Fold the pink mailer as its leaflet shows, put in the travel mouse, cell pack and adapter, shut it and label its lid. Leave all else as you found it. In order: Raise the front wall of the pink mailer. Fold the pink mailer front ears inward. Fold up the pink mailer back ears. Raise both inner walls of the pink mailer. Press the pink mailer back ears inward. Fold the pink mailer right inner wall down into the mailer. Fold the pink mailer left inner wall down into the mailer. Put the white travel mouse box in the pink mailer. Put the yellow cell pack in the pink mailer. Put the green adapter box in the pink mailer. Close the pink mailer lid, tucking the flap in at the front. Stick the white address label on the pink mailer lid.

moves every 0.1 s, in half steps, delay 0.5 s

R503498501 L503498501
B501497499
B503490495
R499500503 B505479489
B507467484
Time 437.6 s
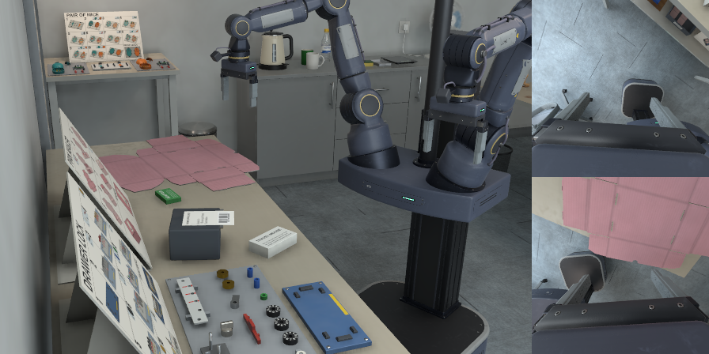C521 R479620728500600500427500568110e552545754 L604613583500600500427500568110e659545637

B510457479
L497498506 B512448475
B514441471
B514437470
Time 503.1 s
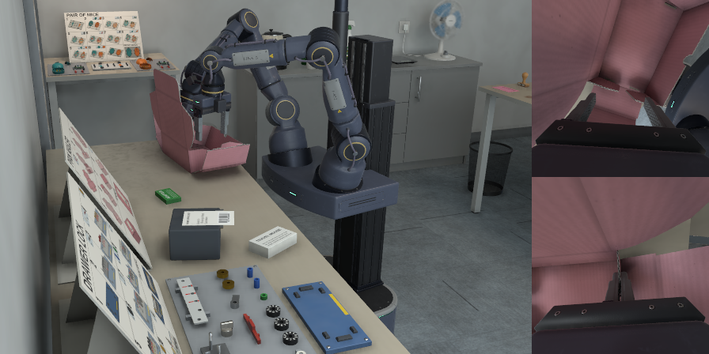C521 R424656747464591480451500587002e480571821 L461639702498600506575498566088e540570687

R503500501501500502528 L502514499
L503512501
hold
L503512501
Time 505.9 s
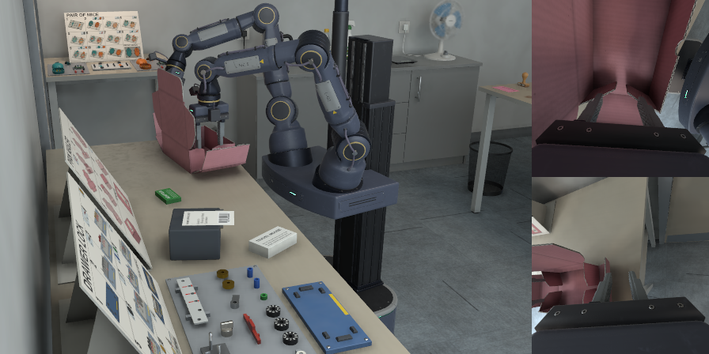C521 R410639777473579446455539580030e498566827 L458648706499600499586501551063e533572689

hold
hold
hold
R504496498
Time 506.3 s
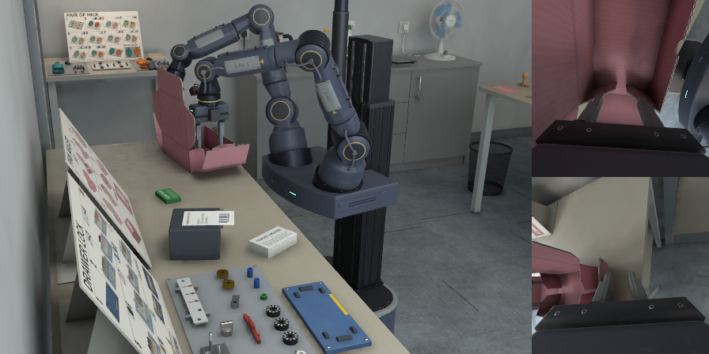C521 R410643776473578443455542579030e496567827 L458648706499600500586501551063e533572689

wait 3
R513510486489500492525
R524520473476500486540
R532522458470500482540
R535516447467500482540
R532512446471500484534
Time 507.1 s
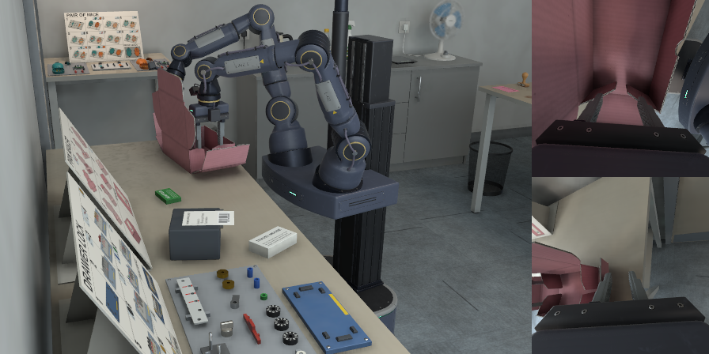C521 R410643776473578443455542579030e496567827 L458648706499600500586501551063e533572688

R526510456478500489522
R525510461484500491500
R525508461486500492500e484508509
R525502461
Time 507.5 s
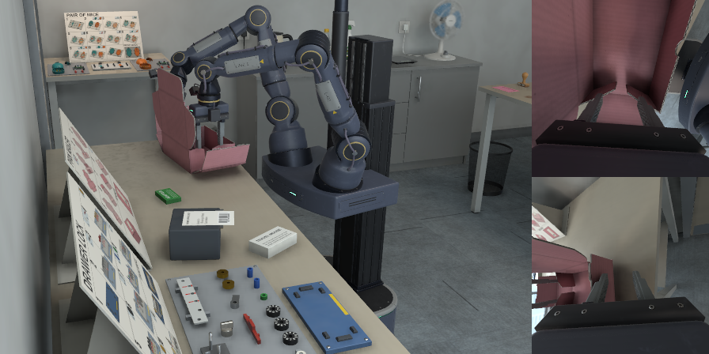C521 R414647770480570431460558571051e493568827 L458648706499600500586501551063e533572688

R524494464500500500481
R522488465510500506500
R519484472516498509475
R519486472523498513500
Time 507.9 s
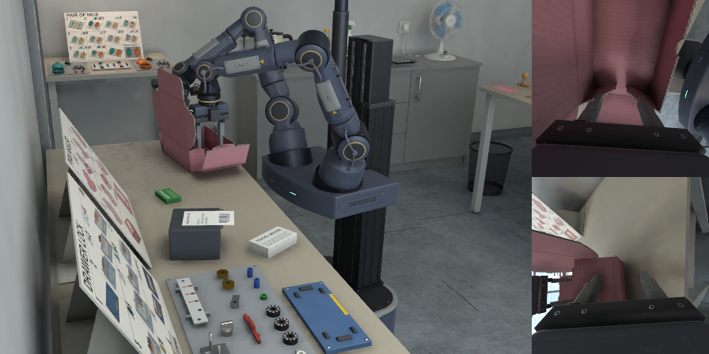C521 R420649759486559420467573560080e489570828 L458648706499600500586501551063e533572688

R519492472528500514493
R520496471529500516500
R518498474527500515497
R516500475524498514500
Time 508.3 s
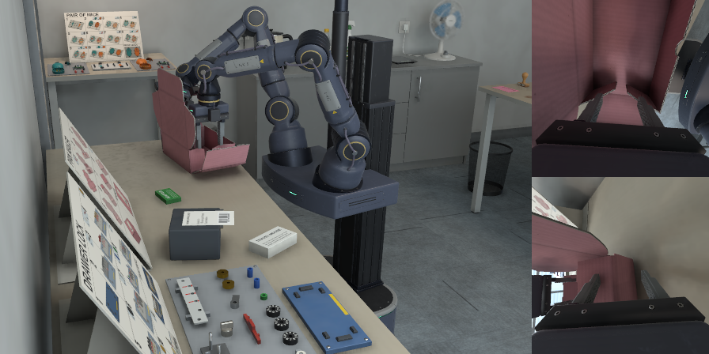C521 R424647753484562423465569563060e492568828 L458648706499600500586501551063e533572688

R514502476524498514500
R512508484528500514500
R507514492532500517496
R505518497533500518500
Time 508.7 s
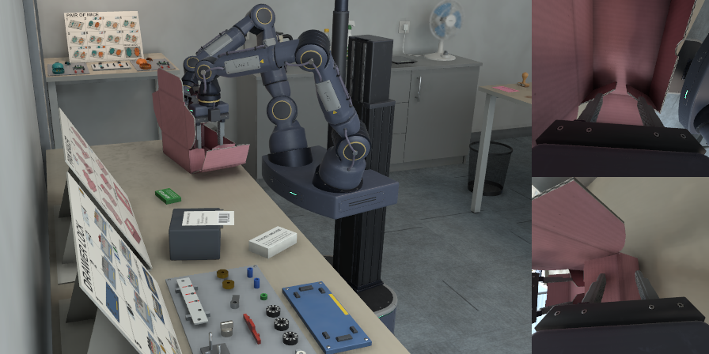C521 R426646748478572434459555573050e495567826 L458648706499600500586501551063e533572688

R505522497532500517496
R504524498528500514500
R504528498524500510495
R502528499521500509500
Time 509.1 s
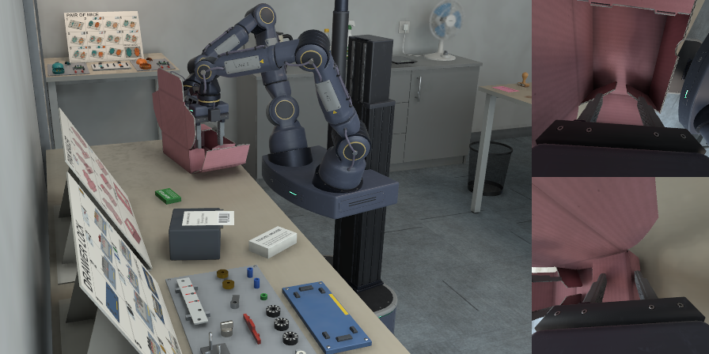C521 R428647744471580448455536581048e496566825 L458648706499600500586501551063e533572688

R504532498519498510487
R499534503
R499536507505500502490
R493534517510500501490
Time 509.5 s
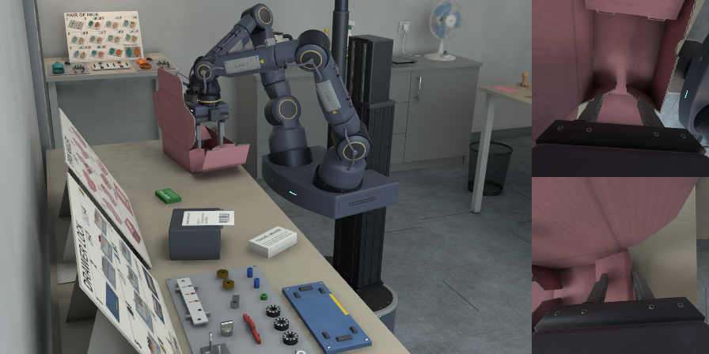C521 R428650744460585466452512587042e493566823 L458648706499600500586501551063e533572688

R491528521515500506494
R487524523514502504490
R489524522512504500490
R489524522509504500490
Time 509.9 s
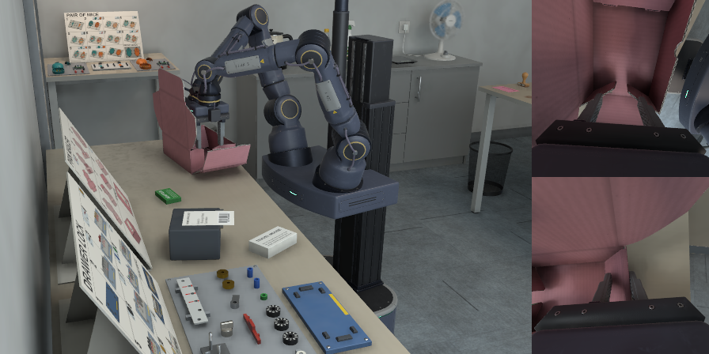C521 R428654745454585475451499587025e489567820 L458648706499600499586501551064e533572689

hold
hold
hold
hold
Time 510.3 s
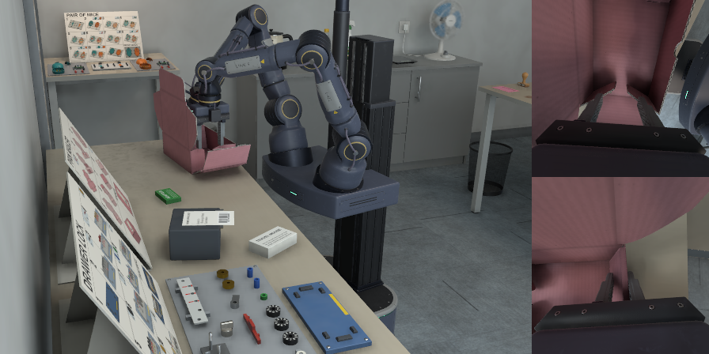C521 R428656746452585477450495586024e488567819 L458648706499600500586501551063e533572688

hold
R489522522
R490522524
R488522525
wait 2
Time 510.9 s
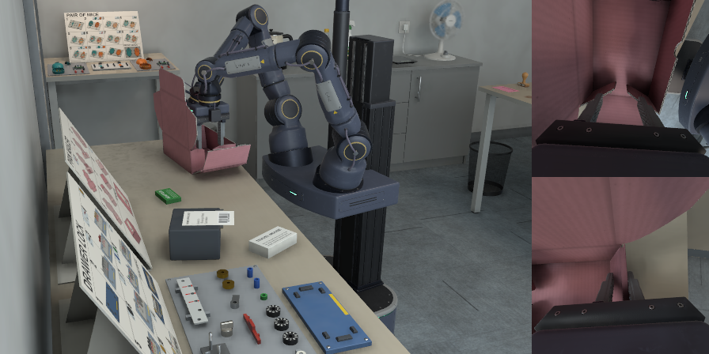C521 R427656746452585476449496586023e488567819 L458648706499600500586501551063e533572688

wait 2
R491530521512504500504
R493540517
R496548514
R497558511
R499560507512504498504
R500552504508504498504
R500538504509504500500
R500530504507502501504
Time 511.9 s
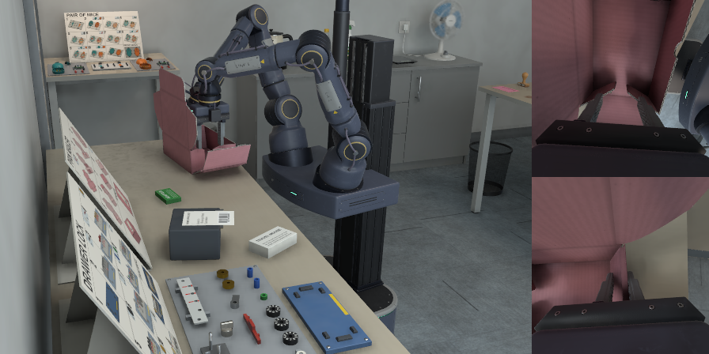C521 R427656746452584476449495586024e487567819 L458648706499600500586501551063e532572688

hold
hold
R498530505
R498532505
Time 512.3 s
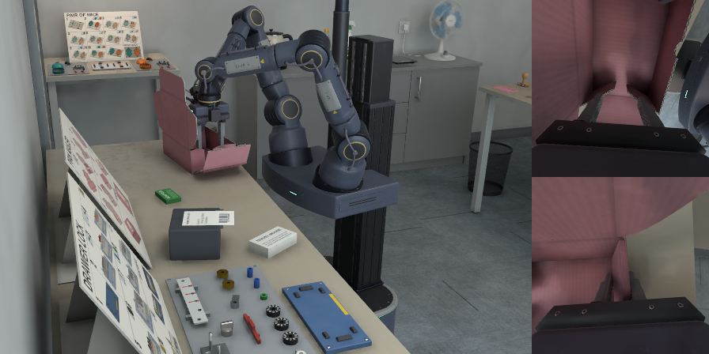C521 R428662746452585478450494587027e484568816 L458648706499600499586501551063e532572689

hold
hold
hold
R498516505506504503490
R497502504506504503504
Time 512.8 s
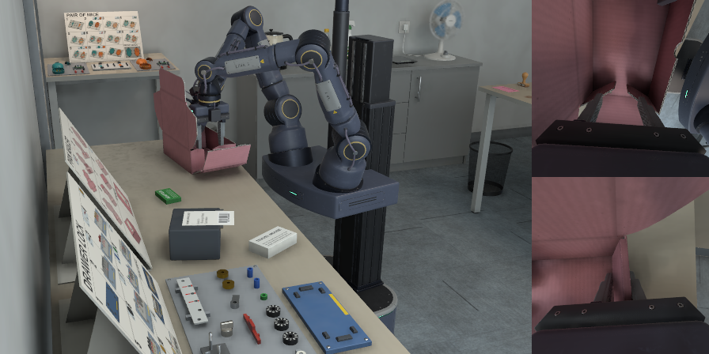C521 R428662746453586479450494586027e484568816 L458648706499600499586501551063e532572688

R497488504
R499476503505504504490
R499478503
R497490504502500504490
R497496504502500504490
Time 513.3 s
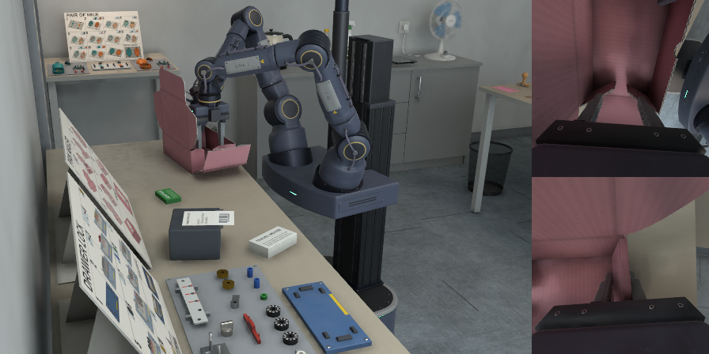C521 R428662746453586479450494586027e484568816 L458648706499600499586501551063e533572688

R498498505502500504490
R498498505505502504490
R498498505505502504490
R499498503505502504490
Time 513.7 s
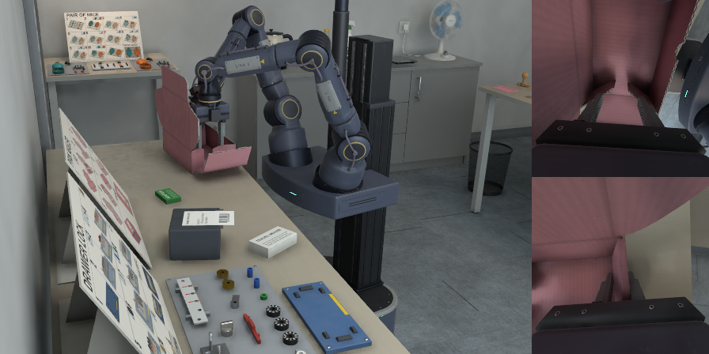C521 R428659745453586481451493587024e485568817 L458648706499600499586501551063e533572688

R499500503503500505491
R501500502503500505491
R500500500505502504492
R502498499506502506493
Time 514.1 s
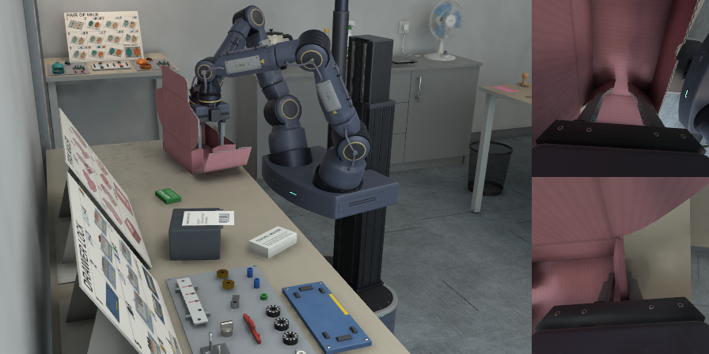C521 R428659746454586480451493587019e486568817 L458648706499600499586501551064e533572688

R502498499506500506493
R502498499505500504493
R502500499503502505493
R503500496503502505494
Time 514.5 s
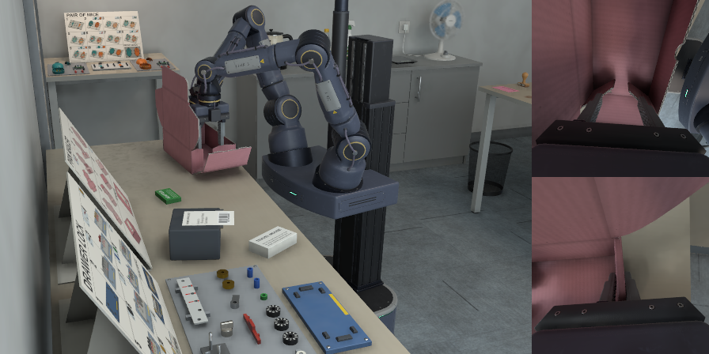C521 R427659746454586480451494587013e486568817 L458648706499600499586501551064e533572689

R503500496503502505495
R503500496503500505497
R501506497503500505497
R501514497505502504497
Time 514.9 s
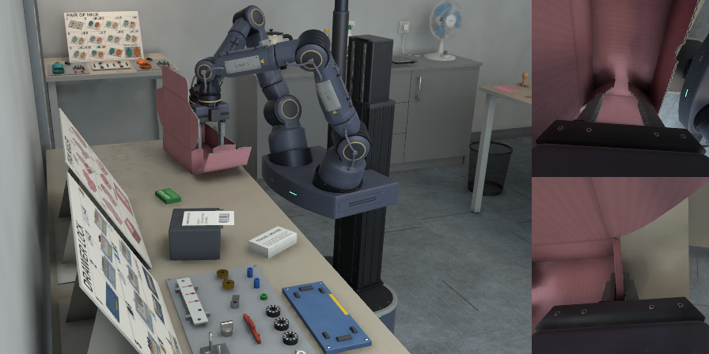C521 R427659747454586480451493587010e486568817 L458648706499600499586501551064e533572689

R502520499505502504504
R502522499505502504504
R501522502506502506500
R499526503506502506504
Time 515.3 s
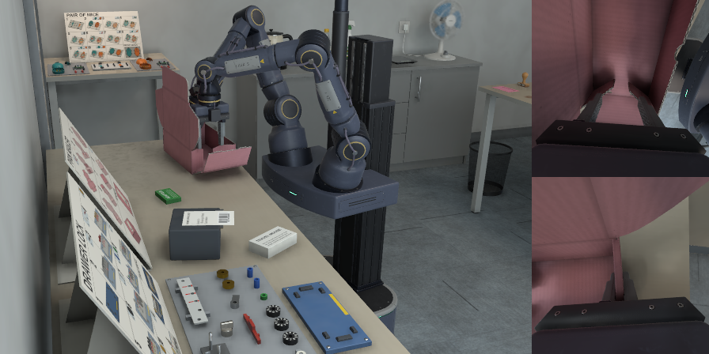C521 R427659747454586480450494587009e486568817 L458648706499600499586501551064e533572689

R499528503
hold
hold
hold
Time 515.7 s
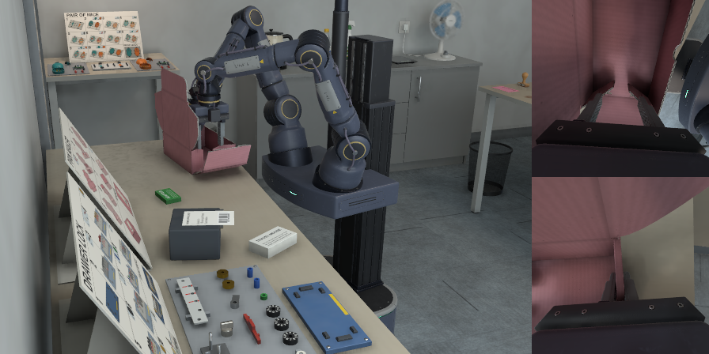C521 R427662747454586479450494586011e484568817 L458648706499600499586501551064e533572689

hold
R499520503 L503486501
R499516503 L504462500502498499500
R499512503 L504440495507484505500
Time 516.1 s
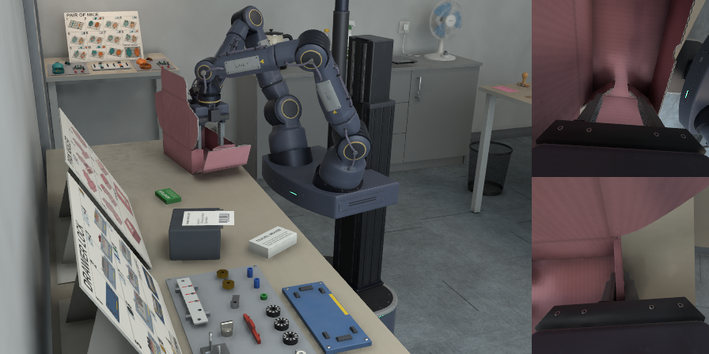C521 R427662747454586479450494586011e484568816 L458648706499600499586501551064e532572688

R499510503 L508436489512468509500
R499508503 L514444476516458512500
L522456465518456513494
L528468455518454513500
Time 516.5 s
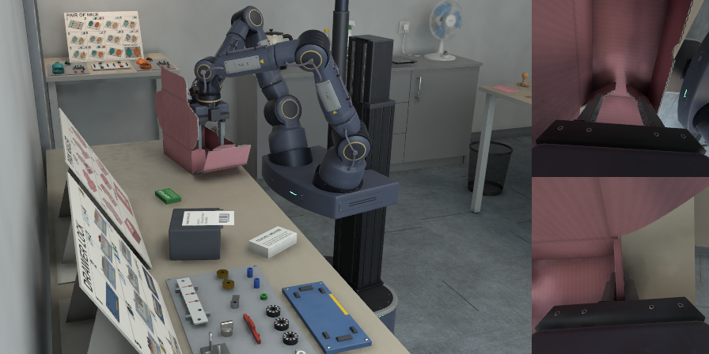C521 R427662747454586479450494586011e484568817 L458645706500600500586500551064e533572689

L531476449518454513490
L533484448518456513500
L534488445518456513495
L534494445517454514500
